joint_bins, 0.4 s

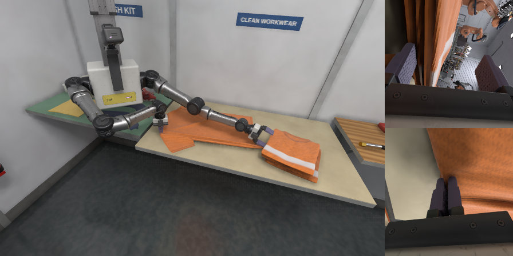R joints 73 -13 -88 94 74 -96 -61, 327 203 832, 1 1 -100, 24 97 1, 4. L joints 62 35 14 21 12 -11 80, 718 751 884, 80 57 -22, 18 13 98, 94. Torso joints 217. Base. Camera 1318 -72 1555, -73 38 -57, 43 90 5

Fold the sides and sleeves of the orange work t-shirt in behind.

127 131 127 136 128 127 133 0 128 128 128 128 128 128 128 254 128 128 128 128
